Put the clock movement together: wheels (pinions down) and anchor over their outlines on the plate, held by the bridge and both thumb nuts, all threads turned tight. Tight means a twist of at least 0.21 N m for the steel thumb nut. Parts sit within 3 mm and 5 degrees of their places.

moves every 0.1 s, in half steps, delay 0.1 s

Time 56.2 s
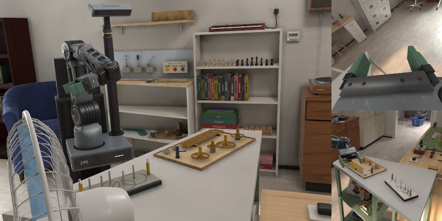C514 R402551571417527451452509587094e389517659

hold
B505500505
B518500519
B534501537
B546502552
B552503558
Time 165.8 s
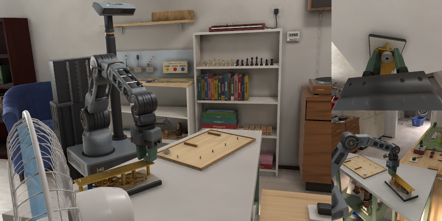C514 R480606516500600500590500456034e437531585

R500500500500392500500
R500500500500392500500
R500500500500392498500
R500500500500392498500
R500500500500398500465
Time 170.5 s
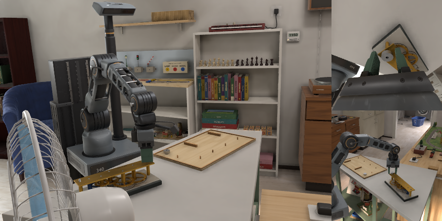C514 R480603516500600500507500400040e437530586

R515436506494474499500
R527448510488452496500
R537470513484432496500
R542484516482422498500
R544486518480422497500
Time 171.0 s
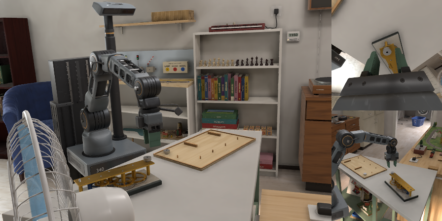C514 R487592518504599489551488415040e437527592

R541488522482422498500
R541488528484420498500
R540490532488420502500
R535494537487420504500
R533496541489420507500
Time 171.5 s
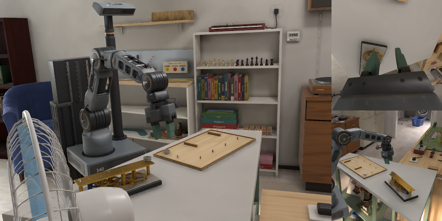C514 R498589526514597482594481472040e436524598

R530498546489420509500
R527500552490422511500
R523502558492422511500
R514504562494420511500
R505508569498420514500
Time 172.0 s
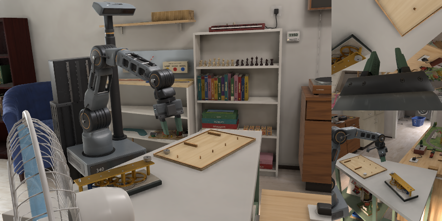C514 R504590540517597485590491542040e435522604

R494510578500420516500
R485512583504420517500
R476514586506422517500
R474516585506424517500
R476524575504434517500
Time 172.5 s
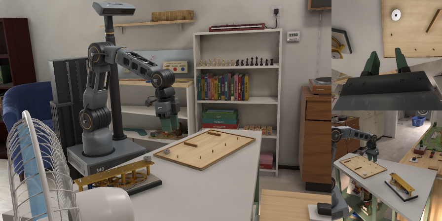C514 R501593562508600496541500591040e431519612

R480534560504446515500
R484542542503462510500
R490546529503476506500
R494550517502486502500
R497552508502492502500
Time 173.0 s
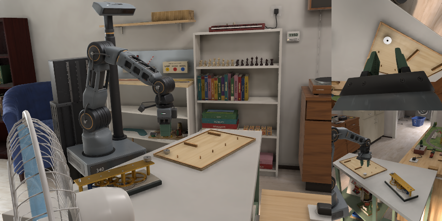C514 R497604572500600500509500600040e431519614

R499546504
R500534500500500500500
R500518500
hold
R500500500
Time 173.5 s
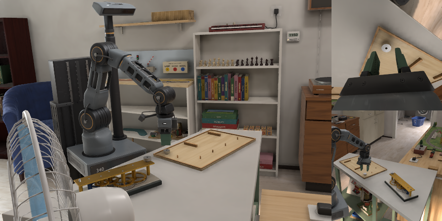C514 R497612573500600500508500600040e434520612

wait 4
R500510500
R500522498
R500534498500502500500
R500540498
R500536500
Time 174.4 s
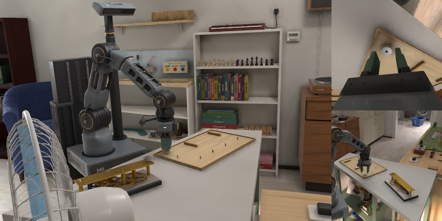C514 R497618572500600500509500600040e437521610

R500528500
R500514500
hold
hold
R500500500500500500460
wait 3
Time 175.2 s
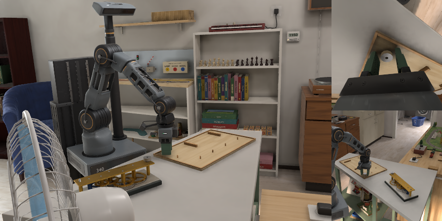C514 R497622572500600500509500600040e439522609

hold
hold
hold
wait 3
R500488500
R500472500
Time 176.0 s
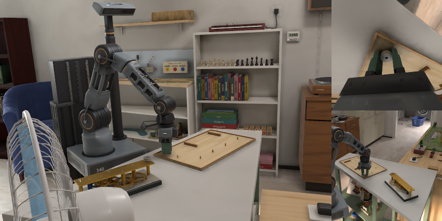C514 R497622572500600500509500600026e438522609

R500446500
R498424498
R493408489500496500500
R485404478500488500500
R468418455500478500500
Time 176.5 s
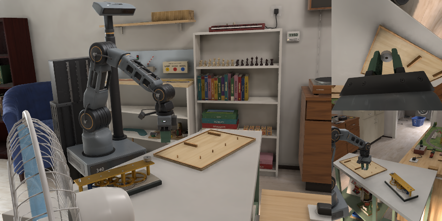C514 R496604571500600500507500600026e430519614

R452440437502470500500
R442468422502462500500
R439488415500458500500
R435500413498458500500
R435502411498458500500
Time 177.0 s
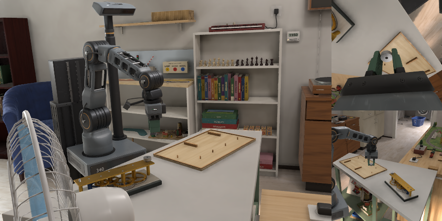C514 R482593553500600501476500597026e426518611

R435502411500458500500
R435502411500458500500
R435502413498458500500
R435502413498456500500
R435502411500456500500
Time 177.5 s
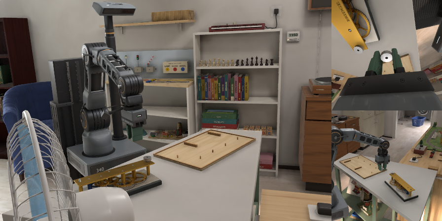C514 R465593530501600500442500581026e426521601

R435502411500458500500
R435502411498458500500
R435502411498458500500
R433502410498458500500
R435502411498458500500
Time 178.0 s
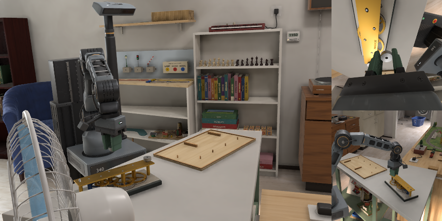C514 R448593507501600500415500553026e424527585

R435500413500456500500
R437502413500458500500
R444508424498464500500
R456514440498472500500
R475520464498482500500
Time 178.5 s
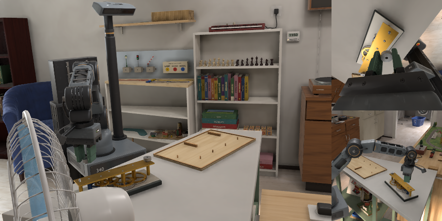C514 R431594486500600500402500520026e420540569

R490524485500492500500
R498516498
hold
hold
hold
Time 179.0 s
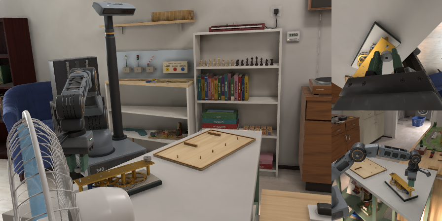C514 R429597483500600500401500514026e420542567

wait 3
R500510498
R498520498
R498524498
R498520498
R500516500
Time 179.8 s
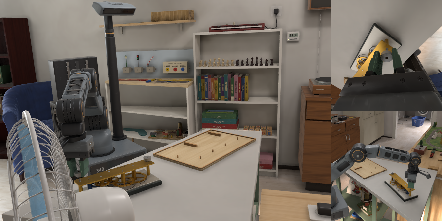C514 R429602482500600500401500514026e420543566

R500514500
R500510500
R500508500
R500506500
R500502500500508500500
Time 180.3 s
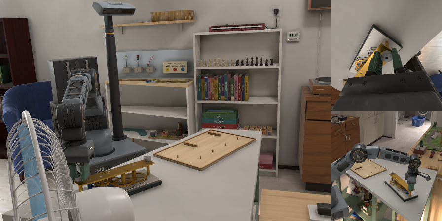C514 R429604482500600500401500514026e420543566

R500500500500548502500
R500500500500594502500
R500500500500618502500
R498500500500622502500
R498500502502622502500
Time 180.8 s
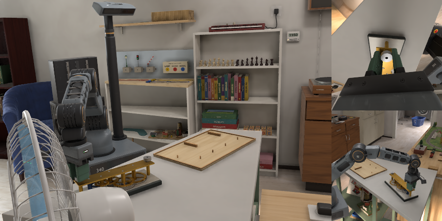C514 R429605482501600499440501580026e420543566

R498500502502622502500
R498500502502622502500
R497500504502622502500
R497500504502624502500
R497500504502624502500
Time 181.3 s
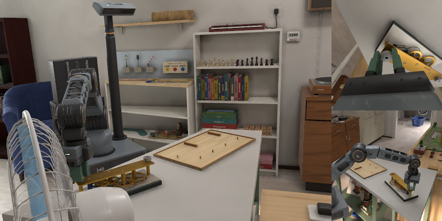C514 R429605482501600499544501590026e420542566

R497500506502622502500
R497500506502622502500
R499500506504622503500
R501500506504622501500
R501500506502622500500
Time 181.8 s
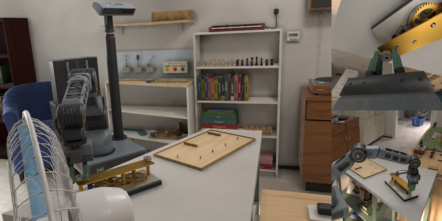C514 R429605482500600499600500501026e420543566

R501502506502624502500
R501502506502624502500
R501502504502622500500
R503502504502622500500
R503502504502622500500
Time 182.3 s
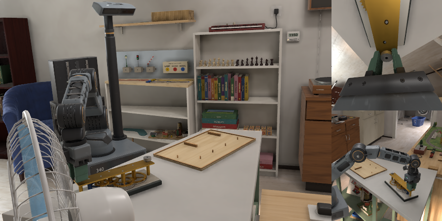C514 R428605482500600499545499411026e420543566

R504502503502622500500
R504502503502624500500
R504502503502622500500
R504502503502622500500
R504502501502622500500
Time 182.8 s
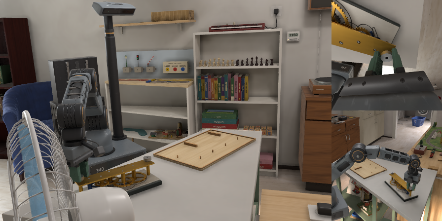C514 R428605482500600499441499420026e420543566

R502502500502616500500
R502502500502574500500
R502502500500530500500
hold
hold
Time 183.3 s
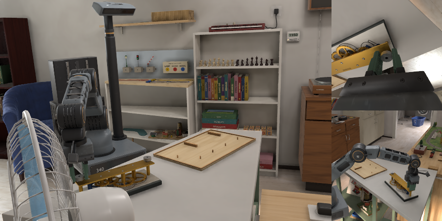C514 R429605482500600500407500463026e420543566

R502502500500498500510
R502502500500498500508
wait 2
R500500500500500500500
hold
R500500500500492500500
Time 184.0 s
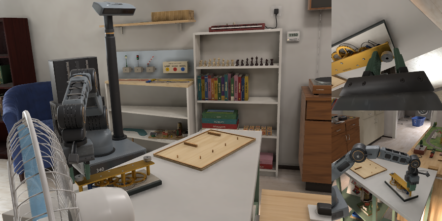C514 R429605482500600500407500463034e420543566

R500500500500450500500
R500500500500406498500
R500500500500384498500
R500500500500378498500
R500500500500376500500
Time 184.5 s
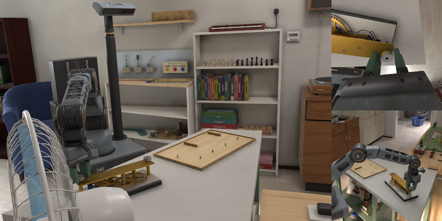C514 R429605482500600500460500408034e420543566

R500500500500376500500
R502500500500378498500
R502500500500378498500
R500500500500378498500
R500500500500378498500
